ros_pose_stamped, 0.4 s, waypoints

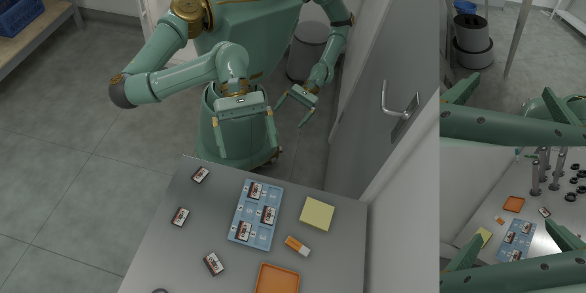R 592 -305 1015, 80 -18 -57, -23 -97 -1, 110. L 318 61 666, 24 -83 -51, -95 -30 4, 110. Camera 959 -561 1610, -54 27 -80, 46 89 -1
right_pose: {position: {x: 0.5922, y: -0.3046, z: 1.0147}, orientation: {x: 0.881, y: -0.103, z: 0.460, w: 0.049}}
right_gripper: {position: 0.1100}
left_pose: {position: {x: 0.3175, y: 0.0607, z: 0.6657}, orientation: {x: 0.705, y: -0.508, z: 0.388, w: 0.305}}
left_gripper: {position: 0.1100}

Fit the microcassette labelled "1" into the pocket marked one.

right_pose: {position: {x: 0.5958, y: -0.2928, z: 0.9657}, orientation: {x: 0.864, y: -0.186, z: 0.457, w: 0.099}}
right_gripper: {position: 0.0930}
left_pose: {position: {x: 0.3176, y: 0.0608, z: 0.6652}, orientation: {x: 0.705, y: -0.508, z: 0.388, w: 0.305}}
